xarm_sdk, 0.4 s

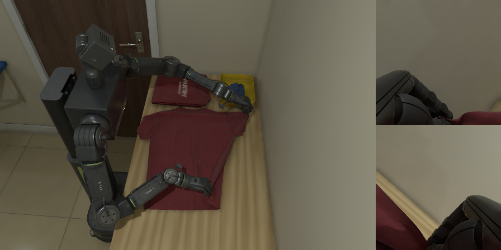R 535 -207 70, 52 -3 -86, 85 -4 52, 0, tips 12 31 105, 16 42 105, 4 41 106, -10 38 102, -24 40 92. L 731 239 123, 45 -8 -89, -88 16 -45, 0, tips 12 -31 105, 20 -39 105, 2 -43 107, -10 -38 102, -23 -40 92. Base. Camera 482 -853 1265, -4 65 -76, 100 7 1
right.set_servo_cartesian([535.0, -207.0, 70.2, 148.8, 0.2, 87.1])
right.set_gripper_position(0)
right.move_thumb(11.6, 30.6, 105.5)
right.move_index(15.7, 41.8, 105.2)
right.move_middle(4.3, 40.7, 106.0)
right.move_ring(-10.3, 38.3, 102.1)
right.move_little(-23.6, 39.5, 91.8)
left.set_servo_cartesian([730.6, 239.2, 123.0, -153.0, -0.1, -100.3])
left.set_gripper_position(0)
left.move_thumb(12.0, -31.4, 105.3)
left.move_index(20.2, -39.3, 104.6)
left.move_middle(2.3, -42.7, 106.5)
left.move_ring(-10.4, -38.0, 101.9)
left.move_little(-22.7, -40.0, 92.1)
base.move(0.0, 0.0, 0.0)

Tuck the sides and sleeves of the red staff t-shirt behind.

right.set_servo_cartesian([572.4, -228.8, 83.8, 152.4, 0.2, 90.0])
right.set_gripper_position(5)
right.move_thumb(14.3, 50.8, 98.0)
right.move_index(16.2, 31.0, 101.4)
right.move_middle(4.3, 34.2, 102.7)
right.move_ring(-10.3, 38.2, 102.0)
right.move_little(-23.6, 40.2, 91.8)
left.set_servo_cartesian([732.6, 237.9, 120.5, -153.0, -0.1, -100.3])
left.set_gripper_position(3)
left.move_thumb(14.1, -50.3, 98.0)
left.move_index(16.5, -31.5, 101.4)
left.move_middle(3.6, -35.3, 102.8)
left.move_ring(-10.4, -37.9, 101.9)
left.move_little(-22.6, -39.9, 92.1)
base.move(0.1, 0.0, 0.0)
